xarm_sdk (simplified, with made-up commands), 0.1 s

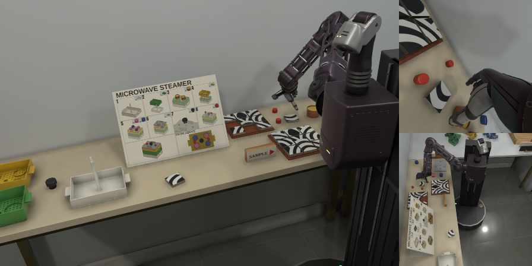R 69 -548 79, -42 -4 -91, 10 -99 0, 49, tips 12 -3 105, 12 81 105, 5 37 62, -8 34 55, -18 33 50. Base. Camera 502 951 853, -1 -86 -50, -100 6 -8
arm.set_servo_cartesian([69.1, -548.0, 78.5, -179.9, 25.0, 5.9])
arm.set_gripper_position(515)
arm.move_thumb(12.5, -2.6, 104.7)
arm.move_index(12.5, 81.0, 105.4)
arm.move_middle(5.5, 36.8, 62.2)
arm.move_ring(-8.1, 33.7, 55.2)
arm.move_little(-17.7, 32.5, 50.1)
base.move(0.0, 0.0, 0.0)

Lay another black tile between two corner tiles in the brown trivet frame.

arm.set_servo_cartesian([68.1, -546.6, 60.1, -179.9, 25.0, 5.9])
arm.move_thumb(12.7, -3.4, 104.6)
arm.move_middle(5.5, 36.8, 62.3)
arm.move_ring(-8.1, 33.7, 54.9)
arm.move_little(-17.6, 32.5, 50.2)
